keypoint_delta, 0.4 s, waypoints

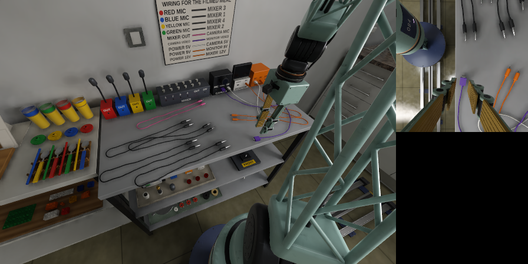R 291 503 499, -7 100 0, -23 -1 97, 33. Base. Head -22 47. Camera 607, 0 74 68, 100 0 0

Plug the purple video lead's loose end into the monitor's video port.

R508579510501500497503501497 B500500500
